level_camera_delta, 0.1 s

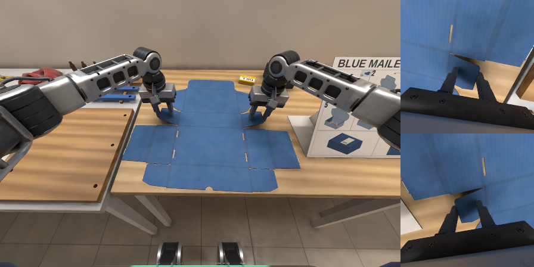R 215 438 422, -6 100 0, -100 -6 5, 41. L -134 438 440, 7 100 0, -100 7 5, 40. Base. Head 0 52. Camera 474, 0 79 62, 100 0 0

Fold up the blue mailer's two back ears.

R482478501500500501499 L517479499500500500499 B500500500
